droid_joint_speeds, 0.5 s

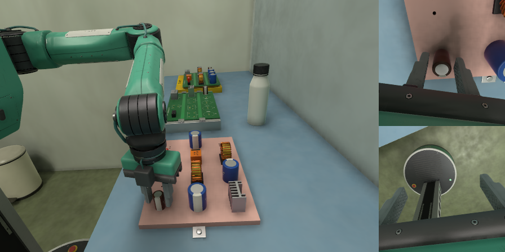R joints 111 52 -81 132 -63 100 -98, 381 -199 283, 0 0 -100, 0 -100 0, 110. L joints 90 15 -103 90 -90 77 160, 578 -8 27, 0 0 -100, 100 -9 0, 38. Torso joints 719. Base. Camera 730 -316 380, -19 86 -47, 98 18 -7

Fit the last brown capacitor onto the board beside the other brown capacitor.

[0.00, 0.00, 0.00, 0.00, 0.00, 0.00, 0.00, 0.00, 0.00, 0.00, 0.00, 0.00, 0.00, 0.00, 0.00, 1.00, 0.000, 0.000, 0.000, 0.000]
